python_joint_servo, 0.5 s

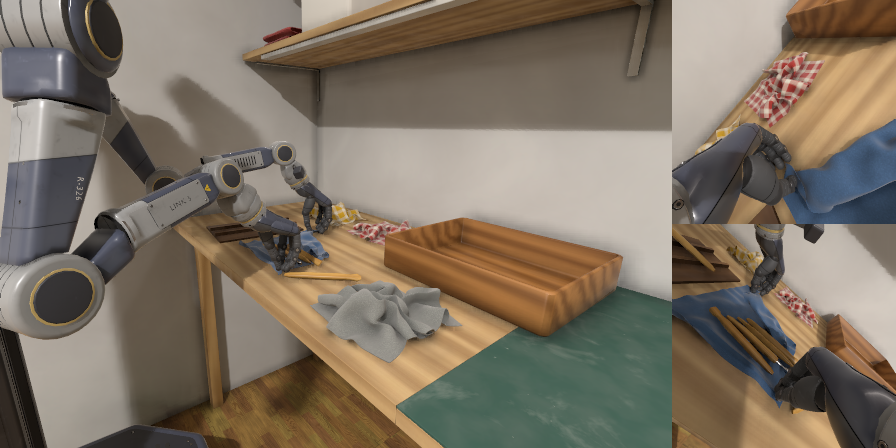R joints -54 -14 27 116 -10 -64 25, 402 -104 780, 9 2 -100, 99 11 9, 0, tips 13 44 125, 20 51 126, 2 48 126, -12 47 122, -27 49 109. L joints -9 37 -4 63 5 -69 -5, 614 84 777, -11 3 -99, -95 29 11, 17, tips 15 -29 124, 21 -63 125, 4 -60 125, -13 -61 121, -28 -62 109. Torso joints 554. Base. Camera 74 -766 1070, 56 78 -27, 81 -58 1
right.servo_j([-0.948, -0.239, 0.475, 2.021, -0.180, -1.125, 0.437])
right.gripper.move(0.000)
right.move_thumb(0.013, 0.044, 0.125)
right.move_index(0.020, 0.051, 0.126)
right.move_middle(0.002, 0.048, 0.126)
right.move_ring(-0.012, 0.047, 0.122)
right.move_little(-0.027, 0.049, 0.109)
left.servo_j([-0.149, 0.653, -0.064, 1.096, 0.092, -1.211, -0.090])
left.gripper.move(0.017)
left.move_thumb(0.015, -0.029, 0.124)
left.move_index(0.021, -0.063, 0.125)
left.move_middle(0.004, -0.060, 0.125)
left.move_ring(-0.013, -0.061, 0.121)
left.move_little(-0.028, -0.062, 0.109)
torso.move(0.554)
base.move(0.000, 0.000, 0.000)

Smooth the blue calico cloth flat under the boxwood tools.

right.move_thumb(0.019, 0.075, 0.111)
right.move_index(0.019, 0.033, 0.118)
right.move_middle(0.005, 0.039, 0.121)
left.servo_j([-0.146, 0.636, -0.065, 1.125, 0.089, -1.232, -0.090])
left.gripper.move(0.002)
left.move_thumb(0.015, -0.036, 0.124)
left.move_index(0.021, -0.055, 0.125)
left.move_middle(0.004, -0.050, 0.125)
left.move_ring(-0.013, -0.051, 0.122)
left.move_little(-0.027, -0.052, 0.109)
